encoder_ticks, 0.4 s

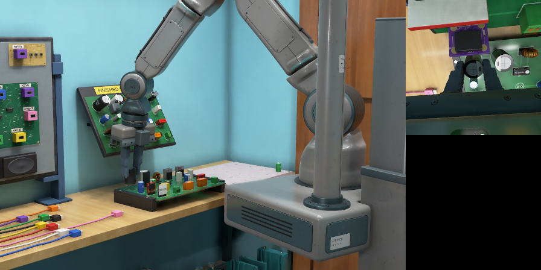R joints -29 34 6 108 -11 31 28, 495 277 68, 13 3 -99, 25 -97 0, 28. Torso joints 510. Base. Camera -937 1014 407, 82 -55 -15, -56 -83 0
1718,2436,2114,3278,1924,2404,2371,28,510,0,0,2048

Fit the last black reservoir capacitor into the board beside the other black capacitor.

1717,2438,2112,3282,1924,2397,2372,1,510,0,0,2048
